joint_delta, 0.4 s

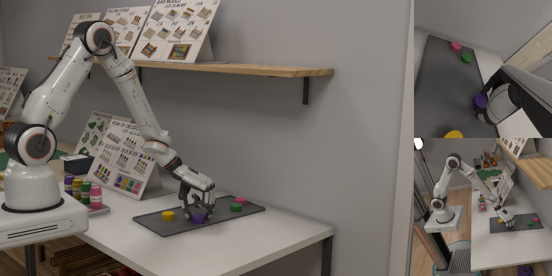R joints -5 30 124 -108 28 128, 617 -26 30, 3 -2 -100, 82 -57 3, 23, tips 21 35 176, 21 95 178, 9 62 105, -14 57 93, -30 56 84. Torso joints 517. Base. Camera -337 -1416 626, 57 80 -19, 82 -58 1

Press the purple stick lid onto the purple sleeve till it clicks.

R483473514544506465483t502520495i503482495m500500492r500500493l501501493 B500500500
